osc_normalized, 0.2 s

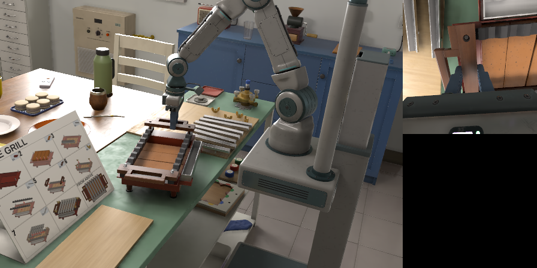R 471 82 132, 0 0 -100, -26 96 0, 26. Base. Camera -164 1429 802, 33 -84 -43, -92 -39 7

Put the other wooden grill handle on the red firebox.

[0.001, 0.000, -0.044, 0.000, 0.000, 0.000, 1.00, 0.000, 0.000, 0.000]
